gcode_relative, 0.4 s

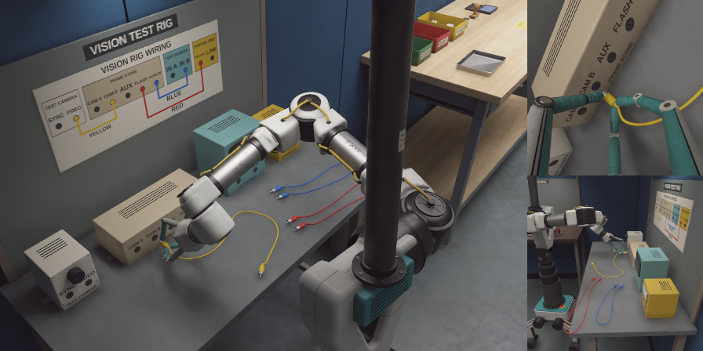R 606 87 44, 70 8 -71, -71 -9 -70, 16, tips 0 -27 199, 7 3 198, -8 4 198. Base. Camera -301 505 1010, 61 -51 -60, -66 -75 -2

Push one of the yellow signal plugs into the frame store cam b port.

G91 G1 X15.3 Y2.7 Z1.3 A0.0 B1.2 C0.0 S17.4
